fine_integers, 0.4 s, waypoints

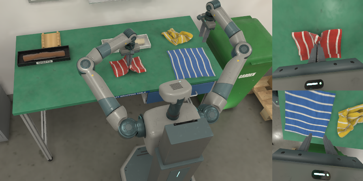R 640 -429 1020, 0 0 -100, 100 1 0, 50. L 599 112 901, 0 0 -100, -12 99 0, 4. Base. Camera -575 408 2195, 58 -18 -80, -23 -97 5
64017,-42913,102031,22118,22276,57,4956,59941,11173,90135,-1867,31322,-61,356,0,0,0

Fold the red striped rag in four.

64022,-42913,102010,22119,22277,60,4956,59996,11117,95359,-1663,31340,-48,0,10,18,-2
